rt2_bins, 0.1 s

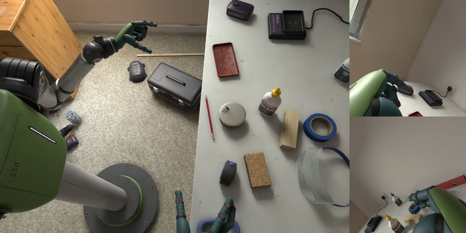R 561 -117 331, 20 95 -25, 98 -18 11, 96, tips 15 -12 123, 21 106 124, 4 106 125, -13 107 122, -28 104 102. L 400 477 228, 94 -11 -33, -21 -93 -31, 63, tips 15 7 124, 15 -99 125, 6 -43 74, -10 -40 67, -21 -39 59. Camera 547 -175 903, -8 42 -90, 100 -1 -9

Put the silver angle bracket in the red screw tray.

0 128 128 128 128 128 128 0 128 128 128 128 128 128 128 128 128 128 128 128 128 128 128 138 122 124 128 133 119 133 128 124 128 128 130 128 128 128 128 128 128 128 128 128 128
